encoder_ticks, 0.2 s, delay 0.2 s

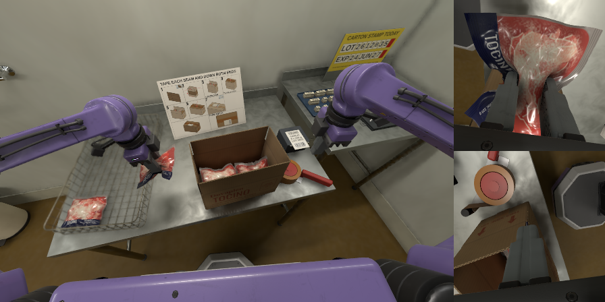R joints 106 75 90 124 -34 -125 3, 403 -288 327, 0 0 -100, -100 0 0, 0. L joints 108 63 78 124 -49 -98 5, 421 194 274, 3 -12 -99, 100 9 2, 27. Torso joints 827. Base. Head -4 54. Camera 123 -5 733, 58 -4 -81, -7 -100 0
3252,2904,3070,3456,1661,624,2087,0,3279,2769,2930,3461,1485,928,2106,27,827,0,0,2048,2003,2663

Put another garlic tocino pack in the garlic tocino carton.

3252,2906,3071,3457,1661,624,2085,0,3309,2468,2969,3296,1562,939,2254,20,827,0,0,2048,2004,2663
